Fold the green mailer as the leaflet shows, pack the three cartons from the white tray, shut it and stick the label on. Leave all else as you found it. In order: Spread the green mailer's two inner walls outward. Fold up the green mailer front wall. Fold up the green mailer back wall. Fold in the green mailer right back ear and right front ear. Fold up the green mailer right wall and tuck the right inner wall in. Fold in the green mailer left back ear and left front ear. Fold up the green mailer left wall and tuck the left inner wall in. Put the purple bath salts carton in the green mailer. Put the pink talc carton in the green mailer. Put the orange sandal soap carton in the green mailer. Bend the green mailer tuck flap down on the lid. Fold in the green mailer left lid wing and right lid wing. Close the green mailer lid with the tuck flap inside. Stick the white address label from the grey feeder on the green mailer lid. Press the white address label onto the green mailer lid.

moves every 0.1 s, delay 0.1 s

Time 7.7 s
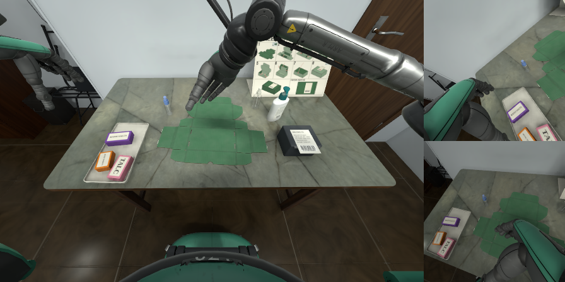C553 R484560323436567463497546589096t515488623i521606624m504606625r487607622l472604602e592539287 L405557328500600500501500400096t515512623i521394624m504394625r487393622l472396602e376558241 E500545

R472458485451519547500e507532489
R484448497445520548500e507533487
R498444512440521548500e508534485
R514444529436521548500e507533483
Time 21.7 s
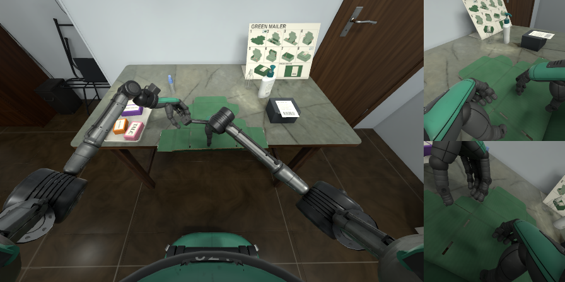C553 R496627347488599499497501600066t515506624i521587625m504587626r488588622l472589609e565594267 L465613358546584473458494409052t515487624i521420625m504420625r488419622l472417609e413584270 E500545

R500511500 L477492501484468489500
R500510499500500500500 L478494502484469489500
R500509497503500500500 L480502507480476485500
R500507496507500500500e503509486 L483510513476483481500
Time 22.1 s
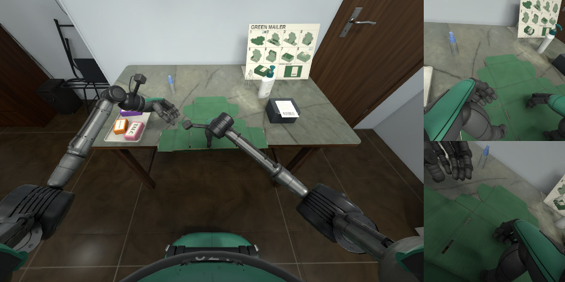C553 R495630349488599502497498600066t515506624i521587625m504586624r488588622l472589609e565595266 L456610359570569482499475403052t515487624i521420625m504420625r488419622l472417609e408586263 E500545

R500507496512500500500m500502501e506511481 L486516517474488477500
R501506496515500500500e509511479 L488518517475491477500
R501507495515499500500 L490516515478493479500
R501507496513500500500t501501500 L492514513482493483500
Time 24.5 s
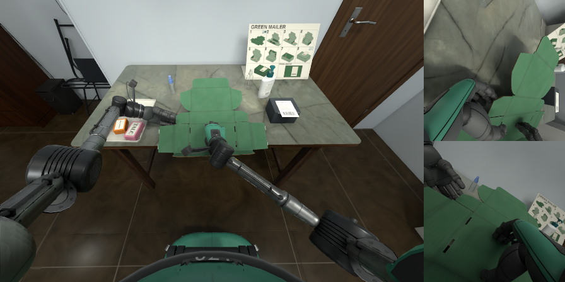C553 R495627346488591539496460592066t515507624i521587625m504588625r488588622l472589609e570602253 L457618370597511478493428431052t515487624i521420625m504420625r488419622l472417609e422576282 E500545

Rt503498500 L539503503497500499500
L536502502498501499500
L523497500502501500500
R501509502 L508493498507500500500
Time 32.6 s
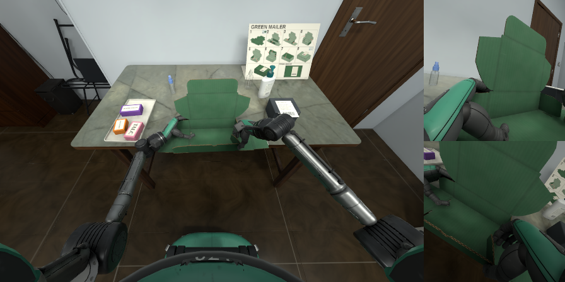C553 R524621339479598499478496597044t514516625i521576625m504576625r488576622l472578609e591594249 L474627361587542526499554416053t520488622i521420626m504420625r488419622l472417609e435604249 E500545

R490501498506464495500t501505499i500499500r500496500l500496500 Lt489507499
R495499499504476499500t501509499i500496500m500499500r500495500l500495500 Li500499500
R501490498502488501500t501513498i500494499m500498500
R505478497
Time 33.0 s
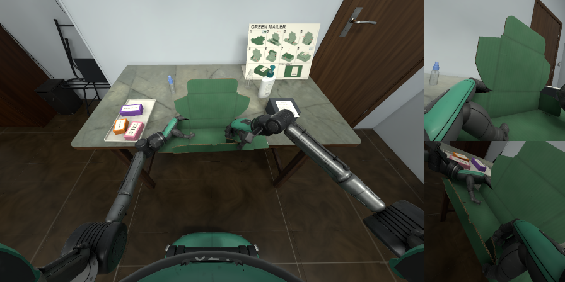C553 R521621338487599499437492577042t515517624i521574625m504575625r488572622l472574609e595588255 L474627361587542526499553416053t520488622i521420625m504420625r488419622l472417609e435604249 E500545

R512470496t500508499m500498500r500498500l500498500
R518470495t499503500i500499500m500498500r500497500l500497500
R515480496t498492501i500505501m500502500r500505500l500505500 Lt488507499i501500501
hold
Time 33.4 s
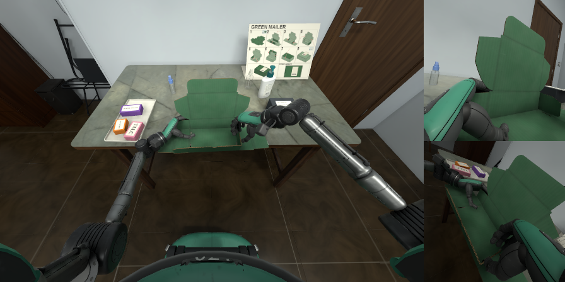C553 R527610336486599500436491576030t516526623i521570624m504573625r488569622l472571609e600585255 L474628361587542526499553415053t520488622i520420625m504420625r488419622l472417609e435604249 E500545

hold
Rt500498500
R500500500 Lt488507499
hold
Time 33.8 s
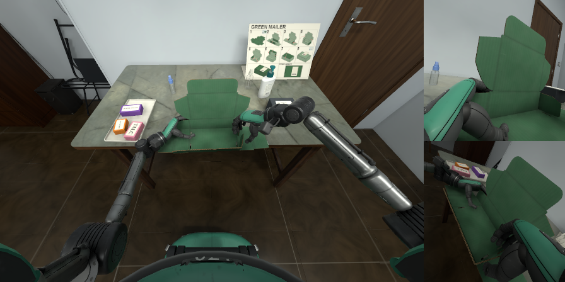C553 R527609335486599500436491576042t515518624i521575625m504576625r488576622l472578609e601584254 L474627361587542526500553416053t519488622i521419626m504420625r488419622l472417609e435604249 E500545

hold
Rt501510500i500514500m500512500r500505500l500489500 Lt487506499
Ri499510501m500515502l499487500
Ri500515499m500515501l500487499 Li501502499
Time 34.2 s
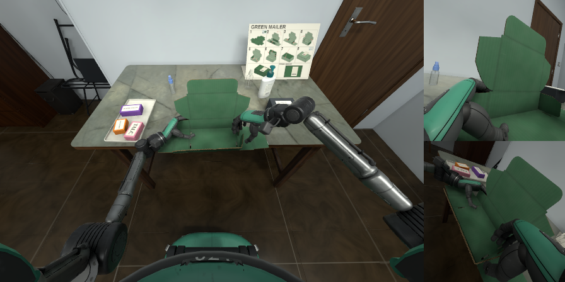C553 R527609335486599500436491576044t515523624i521582626m504582625r488578622l472572609e601584254 L474627361587542526500553416053t519488622i521419626m504420625r488419622l472417609e435604249 E500545

Ri501515498m500515500l502488498
Ri502515498m500515499l503489497
Ri502515497m500515498l504489496 Lt487506499
Ri502514495m500515497l504490496
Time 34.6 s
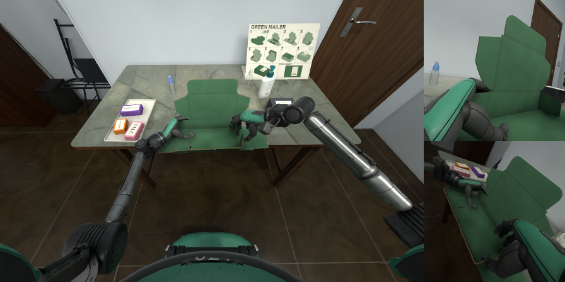C553 R527609335486599500436491576057t516528624i522600624m504602626r488581622l474556607e601584254 L474628361587541526500553415052t519487622i521421625m504420625r488419622l472417609e435604249 E500545

R500500501i502514495m500515496l504490495 Lt486505499
Ri501514494m500515495l503490494 Li500499501
Ri501513493m500515494l503491494
Ri501513492m500514493l504491493 Lt486505499
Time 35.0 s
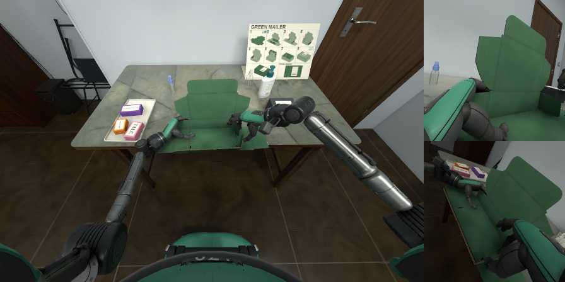C553 R527609335486599500436491576076t516528624i524619617m504621621r488581622l478543600e601584254 L474628361587541526499553415052t519487622i521420625m504420625r488419622l472417609e435604249 E500545

Ri501512492m500514492l504492493
Ri501512491m501511494l503492492 Lt486504499
Ri501509492l502493492
Ri501507493m500505498l502494492
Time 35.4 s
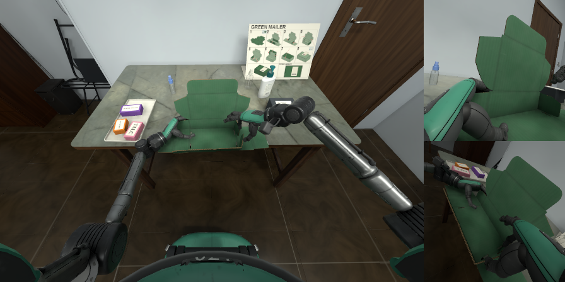C553 R527609335486599500436491576092t516528624i526634607m504638612r488581622l483532591e601584254 L474628361587541526499554416052t519487622i521419626m504420625r488419622l472417609e435604249 E500545

R500501502i501506493m500504498l501496493 Lt486503499i501502500
Ri501506493m500504498l501498495
Rm500504498l500499496 Lt486502499
Ri500502498m500504498l500500496
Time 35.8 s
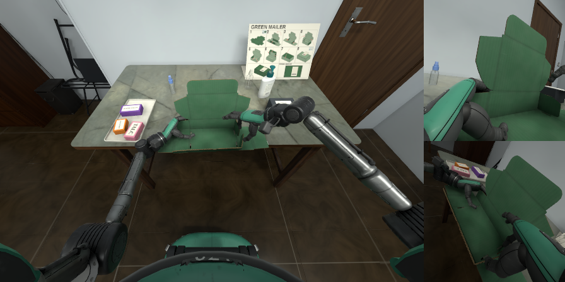C553 R527609336486599500436491576096t516529624i527642598m505643610r488581622l485528582e601584254 L474628361587541526499554416051t519486622i521420626m504420625r488419622l472417609e436604249 E500545

Rm500504497l500500496 Lt486502499
Rm500504497l500500496e504495502 Lt486501499
Rm500504497l500500496e509489504
Rm500503498l500500496e511485505 Lt487501500
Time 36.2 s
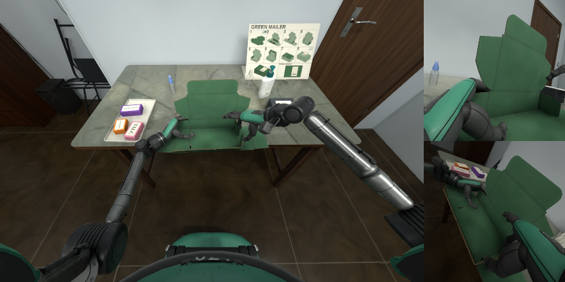C553 R527609336486599500436491576096t516528624i527643597m504648606r488581622l484527577e602583255 L474628361587541526499554416049t517484621i521420626m504420625r488419622l472417609e436604249 E500545

R505502499504506500500m500503498l500500496e515487493 Lt487502500i500501499
R516505495512519501500m500503497l500500496e520494470
R523508491519527503500l500501497e518504452 Lt487504500
R524507490522530503500l499501497e506515446
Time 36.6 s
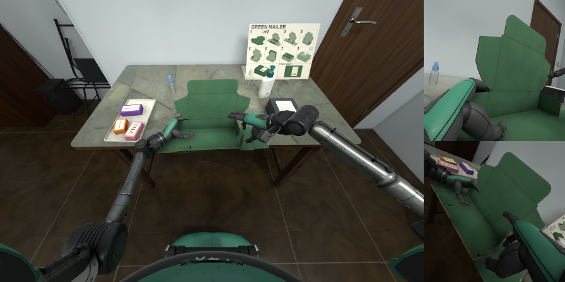C553 R532611335486598513450482585096t516529624i527643597m504653603r488581622l484527572e608578251 L474628361587541525499554416047t517482622i521420625m504420625r488419622l472417609e436604249 E500545

R523507491522530503500l499501497e491526444 Lt487505500
R523507493522530503500l499501497 Lt487506500i500501501
R524511494522529502500l500501497 Lt486506500
R523520495522523501500l500501497 Lt486507500
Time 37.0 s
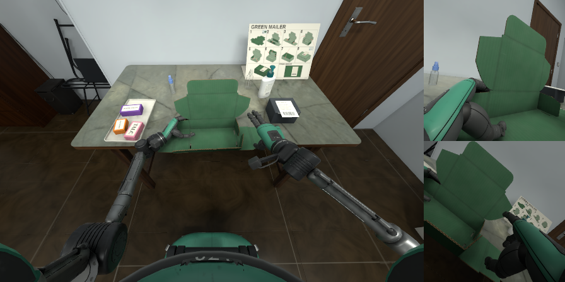C553 R541613332494588547489452587096t516529624i527643597m504653602r488581622l483529568e606588228 L474627361587541525499554416047t516482623i521420625m504420625r488419622l472417609e435604249 E500545

R522530496521517499500l499501497 Lt486507500
R519534497519513498500l499501497e445521456 Lt486508500i501500500
R517535498516511497500l499502497e455514472 Lt485509499
R515535498515509497500l500502497e477507491
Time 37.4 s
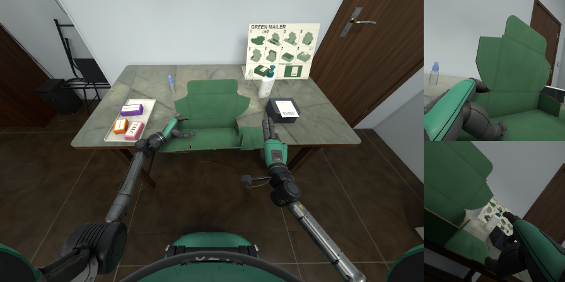C553 R551623332508570571507429570096t516529624i527643597m504653602r488581622l482530564e586599206 L474627361587541525499554416047t516482624i521420626m504420625r488419622l472417609e435604249 E500545

R512529501513506498500l499502497e497503507 Lt485510499
R506516511509503499500l499502497 Lt485511499
R501506520l499502497 Lt484512498
R498502523l499502497 Li501499500
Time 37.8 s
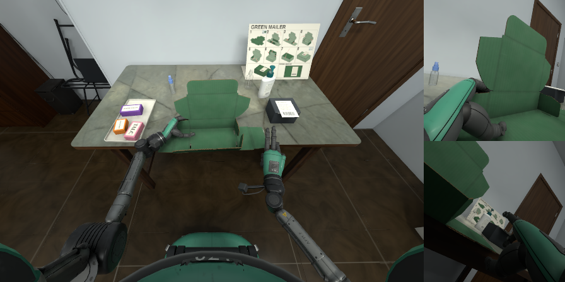C553 R555633334515558580510419557096t516529624i527643597m504653602r488581622l481533560e581601207 L474627361587541525499554416048t516483624i521420626m504420625r488419622l472417609e435604249 E500545

R498498520l499502497 Lt484513498
R499486512501500500500l499502498 Lt484513498
R498474505502500500500l499502498 Lt484514498
R496470501t501500500l499502498 Lt483514498
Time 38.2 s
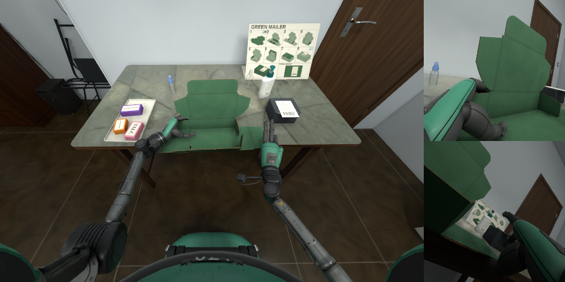C553 R554629341515557581510418556096t516528624i527643597m504653602r488581622l480536556e578604212 L474627361588541525499554416049t516483624i521420626m504420625r488419622l472417609e435604249 E500545

R494469501502500500500t503501500 Lt483515498
R489471502501499500500t504504500 Li500499500
R485473503t505505500 Lt483516498
R481474503499498500500t506507499 Lt483516497
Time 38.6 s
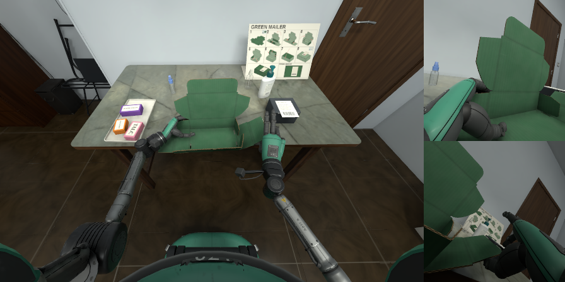C553 R550617341515556581510417555096t518527625i527643597m504653602r488581622l479537554e576604210 L474627361588541525499554416049t516484624i521420625m504420625r488419622l472417609e435604249 E500545

R479476503497497500500t506507499 L502508499t482517497
R478479502494495501500e501502510
R479483502490493501500t502502499e514499516
R483489502485487500500t500497500e536491525
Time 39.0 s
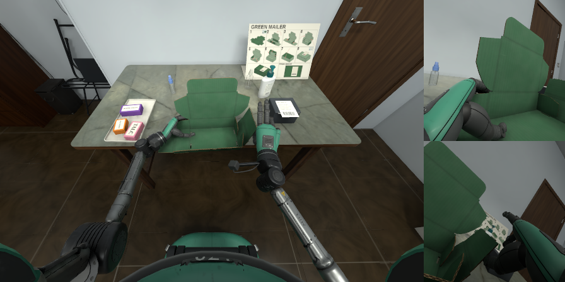C553 R542607341510561578507421561096t523533624i527643597m504653602r488581622l479537554e574605212 L474627361588541526500554416050t516484624i520419625m504420625r488419622l472417609e436604249 E500545

R488494503481481499500t499492500 Li501500500
R490499503479477499500t498489501
R490501502477476498500t498488501
R490501500476475496500t498493500 Lt483516496
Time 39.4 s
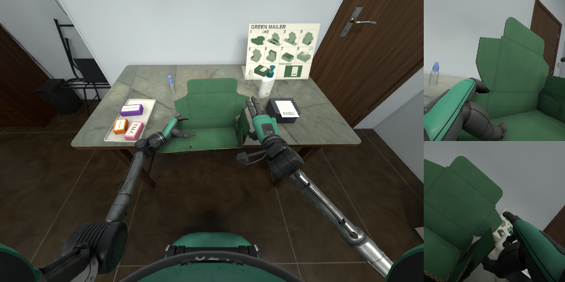C553 R535606342493580560487440579096t520525625i527643597m504653602r488581622l479537554e593598226 L474627361588541526500554416050t516484624i520420625m504420625r488419622l472417609e435604249 E500545

R492502497476474495500t500499500 Li502500499
R495503492479474495500t500501500
R498502485485476497500 Lt482514497
R498501479491478500500t500499500r500500499 Lt483514497i501499500
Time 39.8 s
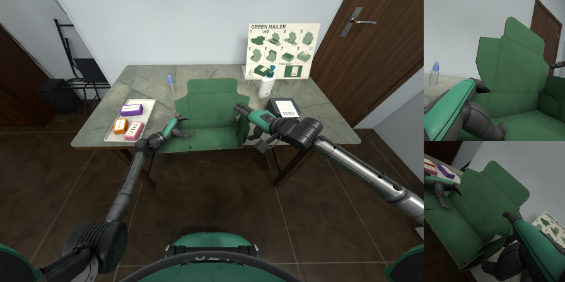C553 R532607339485594532456465583096t519521625i527643597m504653602r487581622l479537554e610579244 L474627361588541526500554416050t516485623i521421625m504420625r488419622l472417609e435604249 E500545

R498502479496478502500 Lt483512497
R498503483500477503500 Lt484511497i501499501
R499505491506477505500r501501500
R500506499510478507500 Lt485512498
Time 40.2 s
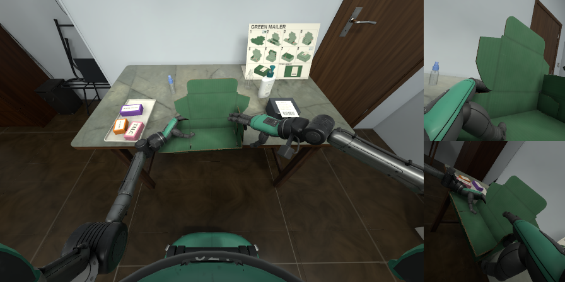C553 R531608330476595519429469563096t519520625i527643597m504653602r487580621l479537554e617567245 L474627361588541526500554416050t516484622i522419625m504420625r488419622l472417609e435604249 E500545

R500507503513479508500r501502501e494515494
R500508504515477509500r501502502e482537491
R500508504516474510500r500502502e472547493 Li500500501
R499508505520473507500e470541502
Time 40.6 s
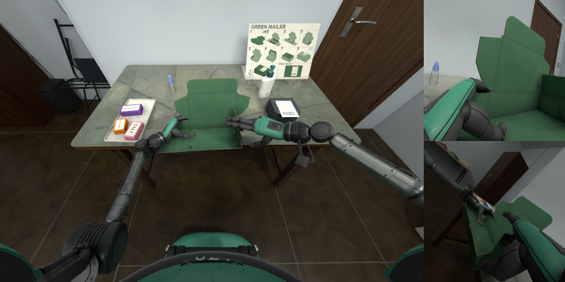C553 R532610331458587527418451530096t519520625i527643597m504653602r488581622l479537554e615572242 L474627361588541526500554416050t516485622i522419626m504420625r488419622l472417609e435604249 E500545

R496510507525473503500r499502500e472530511 Li500501500
R494511509529474499500r499504499e475520517 Lt486511498
R493511510532474496500r499506498 Li500501499
R494510511533475494500r499508498
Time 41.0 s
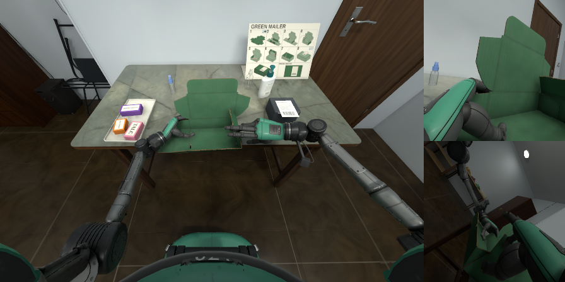C553 R530613334443573538418447480096t519520625i527643597m504653602r487578621l479537554e604586245 L474627361587541526499554416050t516485622i521420626m504420625r488419622l472417609e435604249 E500545

R495508512533476492500r499510499
R496505512533478488500r500510501
R496502511532480484500r501505502
R497500508525486485500r503499502
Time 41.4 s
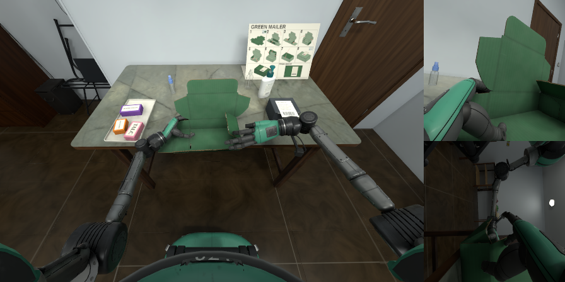C553 R529615340437559551427478435096t519520625i527643597m504653602r486586620l479537554e597588253 L474627361587541526499554416050t516485622i521420625m504420625r488419622l472417609e435604249 E500545

R498500504513493491500r503494503
Rr503493502
Rr502491501
Rr501490499
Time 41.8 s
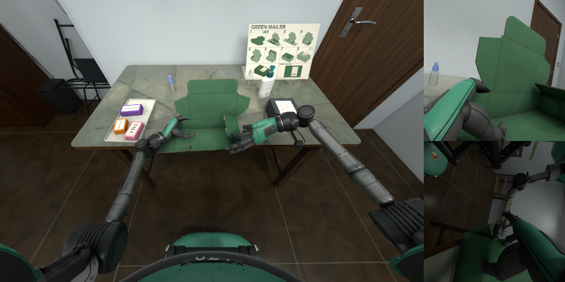C553 R528615341438556555432497426096t519520625i527643597m504653602r489581623l479537554e597587256 L474627361587541526499554416050t516485622i521420625m504420625r488419622l472417609e435604249 E500545

R501502501505500497500r499496498
R502500502514499494500r498504498 Lt487511498
R502499502520500493500r497506498e512497488
R501499502522501494500r498508499
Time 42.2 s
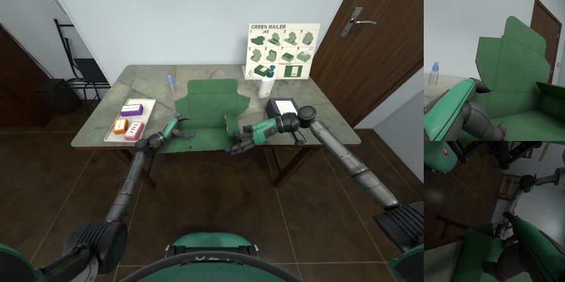C553 R529614342440551562433510426096t519520625i527643597m504653602r488575621l479537554e598586254 L474627361587541526499554416050t516485622i521420625m504420625r488419622l472417609e435604249 E500545

R501499501523502495500r498511500 Li501501500
R501498500523504496500r500514501
R499500497517511498500r503512501
R498502493506522501500r505508501
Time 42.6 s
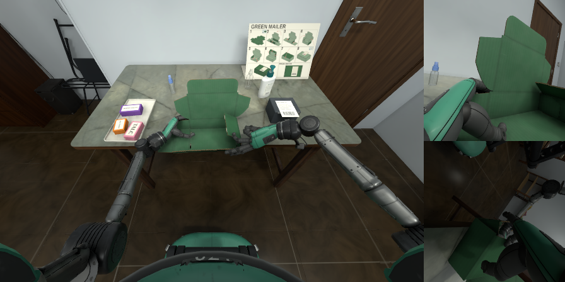C553 R530613342447532578431537438096t519520625i527643597m504653602r486583620l479537554e603586246 L474627361587541526499554416050t516485622i521420625m504420625r488419622l472417609e435604249 E500545

R497503489497530504500r506503501
R495503489494532505500r505498502e501505472
R493503491495532507500r502495502e483520470
R492505495496532511500m500499502r499494502e460536463 Li501499501
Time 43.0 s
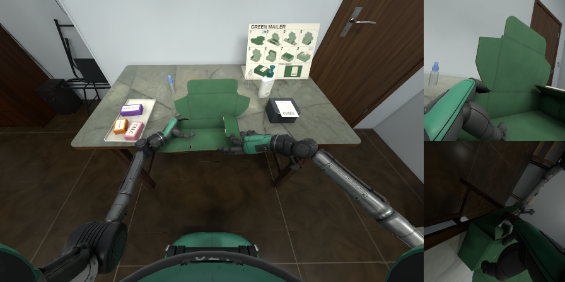C553 R530613339480532592410531469096t519520625i527643597m504654601r491582622l479537554e605587234 L474627361587541526499554416050t516485622i521420625m504420625r488419622l472417609e435604249 E500545

R494505498497527511500r495496501
R498503500499516507500i498499501r495499499
Ri497498502m500500499r494504498
Rr496506498
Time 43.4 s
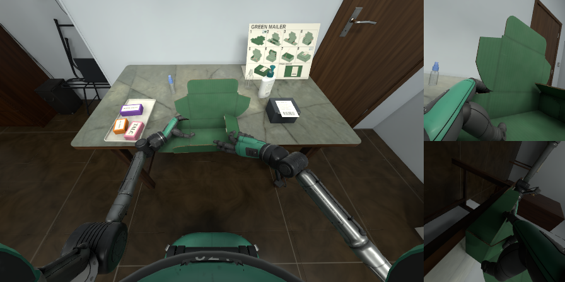C553 R529615337503534594402519497096t519520625i527644596m504653603r486576622l479537554e592599222 L474627361587541526499554416051t516485622i521419626m504420625r488419622l472417609e436604249 E500545

Ri497498502m500500499r499506498 Li500501499
Rr504508498
R498502501495501501500r505509499
R496505500487503503500r505507501 Lt488511499
